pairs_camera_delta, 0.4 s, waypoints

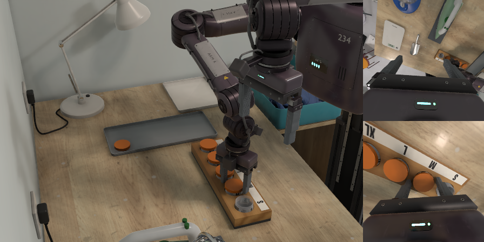R 154 181 1418, 1 84 54, 76 34 -55, 66. L 161 4 934, 1 85 53, -59 -43 68, 110. Base. Camera 1774, -1 -84 -53

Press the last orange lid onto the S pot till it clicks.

R: position x=-2 y=-13 z=-8 | L: position x=+0 y=+0 z=+0 | base forward=+0 left=+0 turn_left=+0.0
